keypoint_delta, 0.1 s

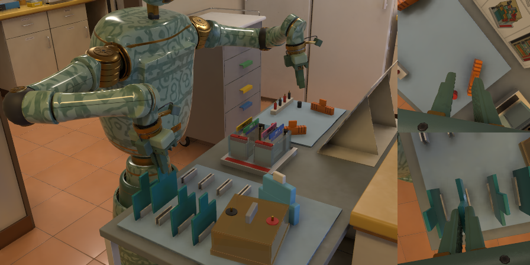R -121 557 965, 15 97 19, 82 -1 -58, 6. L 347 535 1494, 18 98 1, 2 0 -100, 24. Base. Camera 725, -2 43 90, 100 5 0

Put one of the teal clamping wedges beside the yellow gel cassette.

R520468528503500499493500506 L500500500 B500500500
